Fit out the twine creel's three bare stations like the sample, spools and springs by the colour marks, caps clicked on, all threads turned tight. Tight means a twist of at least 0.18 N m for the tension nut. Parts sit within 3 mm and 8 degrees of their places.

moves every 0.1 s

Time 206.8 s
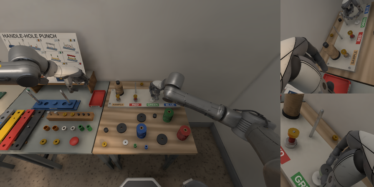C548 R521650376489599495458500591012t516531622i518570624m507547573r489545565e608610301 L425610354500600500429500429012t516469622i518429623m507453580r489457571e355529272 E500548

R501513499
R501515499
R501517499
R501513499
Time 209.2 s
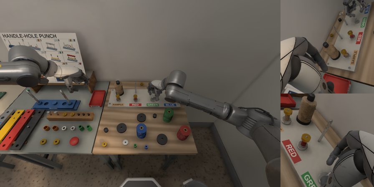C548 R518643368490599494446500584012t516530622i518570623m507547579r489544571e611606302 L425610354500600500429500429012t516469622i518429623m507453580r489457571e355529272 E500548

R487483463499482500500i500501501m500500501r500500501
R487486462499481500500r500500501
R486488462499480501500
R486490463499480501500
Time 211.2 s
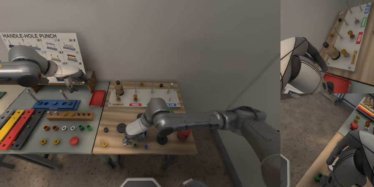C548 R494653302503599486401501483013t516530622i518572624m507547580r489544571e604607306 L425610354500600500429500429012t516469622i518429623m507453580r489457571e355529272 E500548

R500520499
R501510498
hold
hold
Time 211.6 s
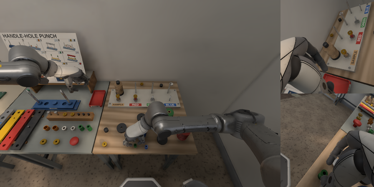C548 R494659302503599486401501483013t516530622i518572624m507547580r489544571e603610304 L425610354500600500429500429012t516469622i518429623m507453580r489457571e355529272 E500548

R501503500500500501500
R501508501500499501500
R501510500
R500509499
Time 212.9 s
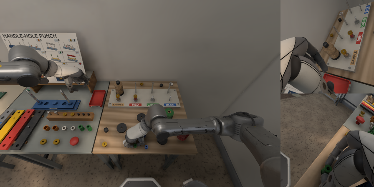C548 R494664303502599486402500482007t517534622i519567624m507547580r489544571e603612303 L425610354500600500429500429012t516469622i518429623m507453580r489457571e355529272 E500548

Rt500501500i500499499
Rt500504499i500496498m500500498r500500498
Rt500505498i500494498m500500496r500500497
Rr500500497
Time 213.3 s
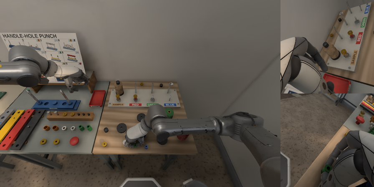C548 R494664303502599486402500482003t517536622i519564623m507547577r489544569e603612303 L425610354500600500429500429012t516469622i518429623m507453580r489457571e355529272 E500548

Rt500504499m500500497r500500497
Rt500504499m500500497r500500497
Rm500500497r500500497
Rt500505499m500500497r500500497
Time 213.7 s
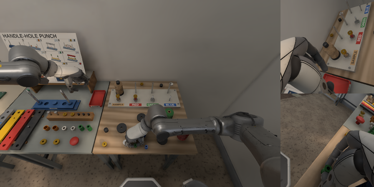C548 R494664302502599486402500482003t517536622i519563623m507547574r489544565e603612303 L425610354500600500429500429012t516469622i518429623m507453580r489457571e355529272 E500548

Rt500505499i501496498m500500497r500501497
hold
Rt500504499m500501497r500501498
R500497499
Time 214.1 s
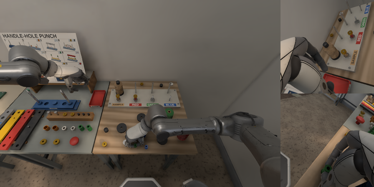C548 R494664302502599486402500482003t517537622i519563623m507548570r489545562e603612303 L425610354500600500429500429012t516469622i518429623m507453580r489457571e355529272 E500548

R500492499
R501483499
R501472499
R501464500
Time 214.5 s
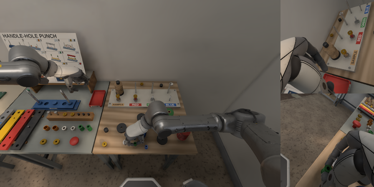C548 R493656302502599487402500482003t517537622i519563623m507548570r489545562e603609305 L425610354500600500429500429012t516469622i518429623m507453580r489457571e355529272 E500548

R501461501
R503463505
R506468513
R510474524499501500500
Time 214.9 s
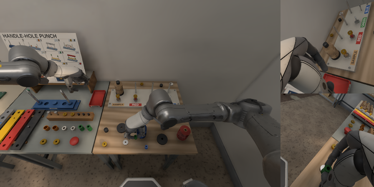C548 R495643305502599487402500482003t517537622i519563623m507548570r489545562e605601311 L425611354500600500429500429012t516469622i518429623m507453580r489457571e355529272 E500548

R514479535499502500500
R518484543500502500500
R519488547
R519492548500502500500
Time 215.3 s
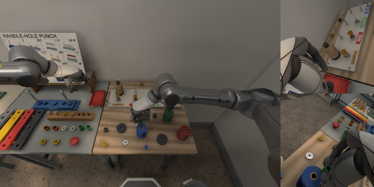C548 R502636324502599486401499485003t517537622i519563623m507548570r489545562e609590314 L425610354500600500429500429012t516469622i518429623m507453580r489457571e355529272 E500548

R519495549
R519497549500502500500
R520500549
R520502549501502500500
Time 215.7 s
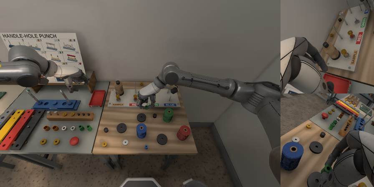C548 R509636345501599485401499487003t517537622i519563623m507548570r489545562e610584315 L425610354500600500429500429012t516469622i518429623m507453580r489457571e355529272 E500548

R520504548501502499500
R519506548501502499500
R519509547501502500500
R517511544501502500500
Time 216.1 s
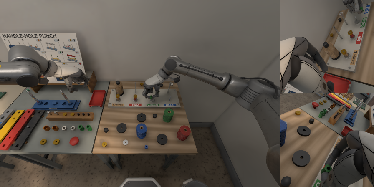C548 R517639365500599486401499490003t517536622i519563623m507548570r489545562e606583318 L425610354500600500429500429012t516469622i518429623m507453580r489457571e355529272 E500548

R515514537
R511515527501501499500
R507514516
R504510507
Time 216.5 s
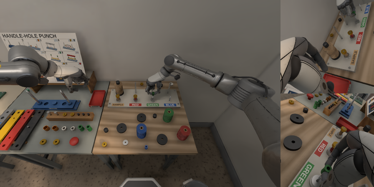C548 R520645375501599486400499491003t517536622i519563623m507548570r489545562e600585320 L425610354500600500429500429012t516469622i518429623m507453580r489457571e355529272 E500548

hold
hold
hold
R501502498
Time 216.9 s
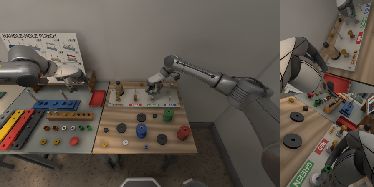C548 R521646376501599486400500491003t517537622i519563623m507548570r489545562e599586321 L425610354500600500429500429012t516469622i518429623m507453580r489457571e355529272 E500548

R500505498
R500506498
R500505499
R501505499
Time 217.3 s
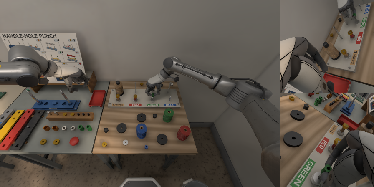C548 R520648375501599486400500491003t517536622i519563623m507548570r489545562e599587320 L425610354500600500429500429012t516469622i518429623m507453580r489457571e355529272 E500548

R501507499
R501510499
R500512499
R500513499
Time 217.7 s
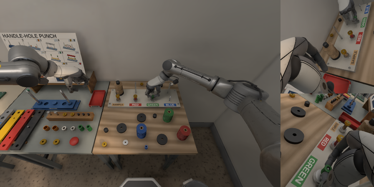C548 R520653376501599486400500491003t517536622i519563623m507548570r489545562e598589320 L425610354500600500429500429012t516469622i518429623m507453580r489457571e355529272 E500548

R501512499
R502508499
R501504499t500503499i500497499r500501500
Rt500501500i500499500
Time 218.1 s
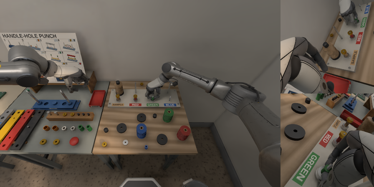C548 R520656376501599486400500491003t517536622i519563623m507548570r489545562e597591320 L425610354500600500429500429012t516469622i518429623m507453580r489457571e355529272 E500548

Rt500499500i500501500r500499500
Rr500499500
R501499499t500499500i500501500
Rt500499500i500501500
Rt500497500i500503500
Rt499496500i499505500m500499503r500500503
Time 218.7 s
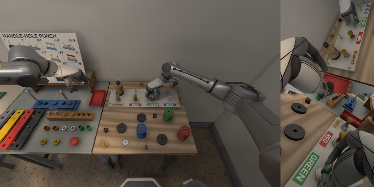C548 R520656376501599486400500491008t517533622i519567623m507548570r489545562e597591320 L425610354500600500429500429012t516469622i518429623m507453580r489457571e355529272 E500548

Ri499505500m500499506r500499506
Rm500499508r500499506
R501495499m500500506r500499505e499495503
R501486499m500500504r500500504
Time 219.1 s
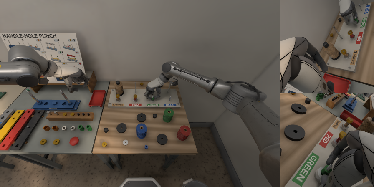C548 R520655376501599486400500491012t516531622i518571623m507547578r489543569e597590320 L425610354500600500429500429012t516469622i518429623m507453580r489457571e355529272 E500548

R500473500t500497500i500503500
R499461504501502500500t499495500i499505500m500500502
R496454511503505500500
R492455520506508499500
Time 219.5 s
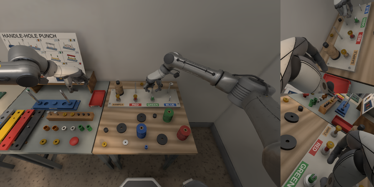C548 R519639379501599489400500496019t516526622i517575624m507547580r489544571e600584321 L425610354500600500429500429012t516469622i518429623m507453580r489457571e354529272 E500548

R488462528508510499500
R484471536510513498500e485482512
R483482541512515498500e480486513
R482493542513516498500
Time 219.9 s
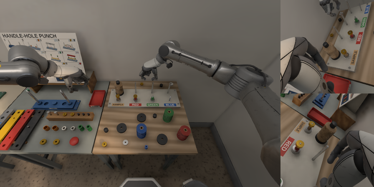C548 R513629395503600503401503515019t516526622i517576624m507547580r489544571e595576326 L425610354500600500429500429012t516469622i518429623m507453580r489457571e355529272 E500548

R482505542513516498500
R483518540513515498500
R484529537512513498500
R487540530511511499500
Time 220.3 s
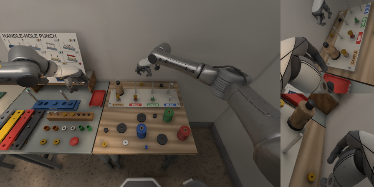C548 R506637412508598516406502534019t516526622i517576624m507547580r489544571e583579329 L425611354500600500429500429012t516469622i518429623m507453580r489457571e355529272 E500548

R490546523509509499500
R495548515507506499500
R497544508505504499500
R499535503
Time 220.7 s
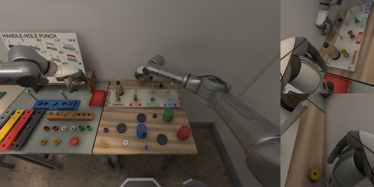C548 R503656419511597522409500542019t516526622i517576624m507547580r489544571e572589328 L426611353500600500429500429012t516469622i518429623m507453580r489457571e355529272 E500548

R500524499
R502512498
hold
hold
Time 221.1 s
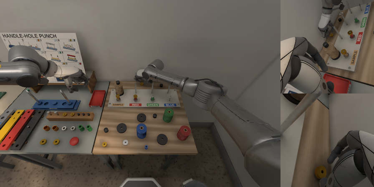C548 R503660419511597524409500542019t516526622i517576624m507547580r489544571e569592327 L426610354500600500429500429012t516469622i518429623m507453580r489457571e355529272 E500548

hold
hold
R500502499
R500506500
R501508499
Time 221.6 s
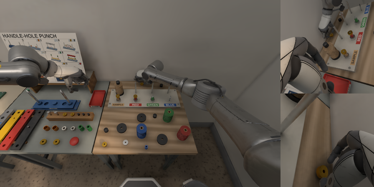C548 R503662419511597523409500542019t516526622i517576624m507547580r489544571e568593327 L426611354500600500429500429012t516469622i518429623m507453580r489457571e355529272 E500548

R501508499
R501507498
R501504498
hold
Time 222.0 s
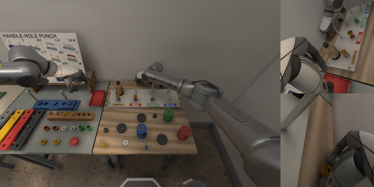C548 R503665419511597524409500542019t516526622i517576623m507547580r489544571e567594326 L426611354500600500429500429012t516469622i518429623m507453580r489457571e355529272 E500548

R501499499
Rt500502500i500498500
Rt501506500i501495500
R501500498t501509500i501492500
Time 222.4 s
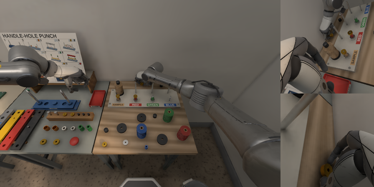C548 R503665419511597524409500542014t516529622i518573623m507547580r489544571e566594326 L426611354500600500429500429012t516469622i518429623m507453580r489457571e355529272 E500548

Rt501505500i501490500
Ri500496501
R501500498t500503499i500498499
Rt501507498i501496498m500500497r500500497
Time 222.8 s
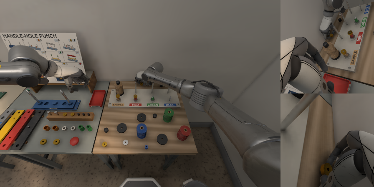C548 R503665419511597524409500542011t516531623i518570624m507547580r489544571e566594326 L426611354500600500429500429012t516469622i518429623m507453580r489457571e355529272 E500548

Rt501508498i501495497
Rt500507498m500500496r500500497
Rt500507498i501493498m500500497r500500497
Rt500507498m500500497r500500497
Rt500507498m500500497r500500497
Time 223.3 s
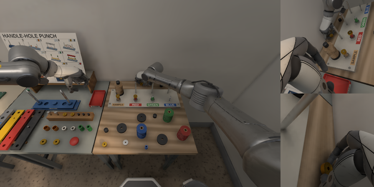C548 R503665419511597524409500542009t517533622i518570623m507547575r489544566e566594326 L426611354500600500429500429012t516469622i518429623m507453580r489457571e355529272 E500548

Rt500507498m500500497r500501497
hold
Rt500507498m500500497r500501497
hold
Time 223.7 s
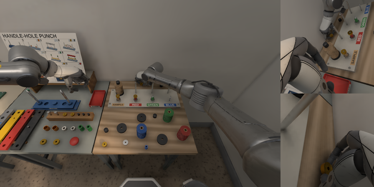C548 R503665419511597524409500542009t517533622i518570623m507547571r489545562e566594326 L426611354500600500429500429012t516469622i518429623m507453580r489457571e355529272 E500548

R501497498t500507498m500500497r500501498
R501493498
R501483498t500507498m500501498r500501499
R502472498e510486505
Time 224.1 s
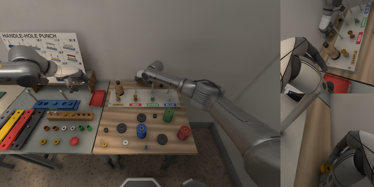C548 R503661419511597524409500542010t517533622i518570624m507548568r489546561e568593326 L426611353500600500429500429012t516469622i518429623m507453580r489457571e355529272 E500548

R503462496e516481506
R503454493
R504450489
R507451484499499501500
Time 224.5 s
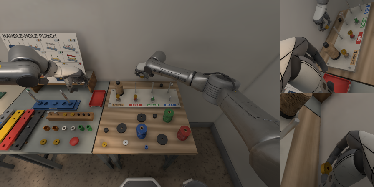C548 R504643416511596524409500542010t517533622i518570624m507548568r489546561e577586328 L426611353500600500429500429012t516469622i518429623m507453580r489457571e355529272 E500548

R510456478499498501500
R512463472
R514474466499498500500
R516484462499498500500t500507498i501493497m500501500
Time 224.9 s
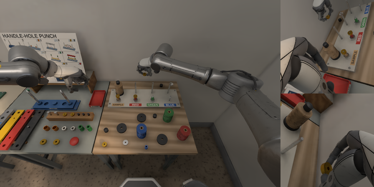C548 R508630406510596525408499540010t517533622i518570624m507548568r489546561e591581326 L426611354501600500429500429012t516469622i518429623m507453580r489457571e355529272 E500548

R518496458499497500500t500507498
R519506455499497500500t500507498
R519516455t500507498e532510479
R518523457499498500500t500507498
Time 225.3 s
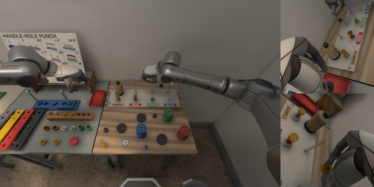C548 R516633387509596525407499537010t517533622i518569623m507549568r489546561e606584318 L425610354501600500429500429012t516469622i518429623m507453580r489457571e354529272 E500548

R516527463499497500500t500507498
R513528470t500507498
R509525480t500507498
R505520488499499500500t500507498
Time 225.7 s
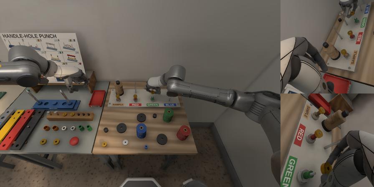C548 R520644377508597525406499535010t517533622i518569623m507549568r489546561e613591310 L425610354500600500429500429012t516469622i518429623m507453580r489457571e354529272 E500548

R502513494t500507498
Rt500507498
Rt500507498
R501499499t500507498
Rt500507498
Rt500507498i501492497
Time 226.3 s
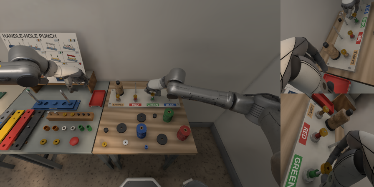C548 R521646376508597524406500534010t517533622i518569623m507549568r489546561e614592309 L425610354500600500429500429012t516469622i518429623m507453580r489457571e355529272 E500548

R502500501t500508498
R502501501t500508498
R502503500t500508498
R501504499t500508498
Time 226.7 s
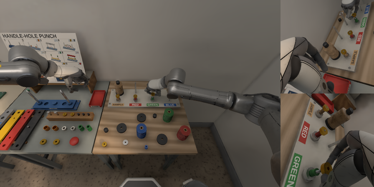C548 R521647377508597524406500534010t517533622i518569623m507549568r489546561e614593309 L425610354500600500429500429012t516469622i518429623m507453580r489457571e355529272 E500548

R501504499t500508498
R500505499t500508498
R501507499t500508498
R501506499t500508498
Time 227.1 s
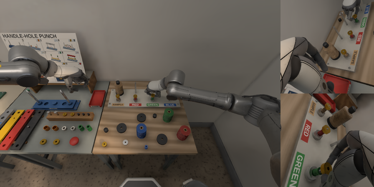C548 R521650377508597524406500534010t517533622i518569623m507549568r489546561e613594308 L425610354500600500429500429012t516469622i518429623m507453580r489457571e354529272 E500548

R501504499t500508498
R500502499500504500500t500508498
R500501499500512500500t500508498
R501501499500518500500t500508498
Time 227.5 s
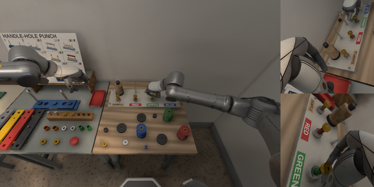C548 R521651377510597523409500540010t517533622i518569623m507549568r489546561e612597307 L425610354500600500429500429012t516469622i518429623m507453580r489457571e354529272 E500548

R500501499500520500500t500508498
R500501499501520500500t500508498
R500500499501520500500t500508498
R501500498500516500500t500504499i501497499
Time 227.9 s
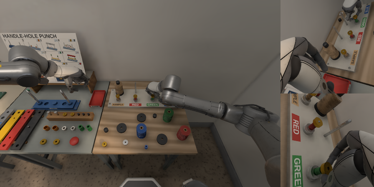C548 R522651377516597520423499564010t517532622i518568623m507549568r489546561e608605305 L425610354500600500429500429012t516469622i518429623m507453580r489457571e355529272 E500548

R501500497500508499500t500501500i500501500
R502500497499502500500t500499500
R503499496497500503500
R504498496496500504500t500499500i500500499
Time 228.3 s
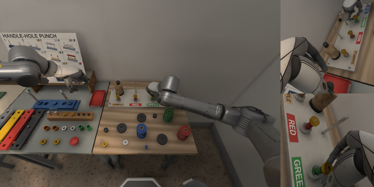C548 R522651376516597517428500569012t517532622i518571623m507549568r489546561e608607304 L425611354500600500429500429012t516469622i518429623m507453580r489457571e355529272 E500548

R504498496495500505500t500498500
R504497496495500505500t499495500i500502499m500500501r500500501
R505497495495500505500t498491500i499506500m500499505r500498505
R505497495495500505500t498489500i499509500m500498508r500497507
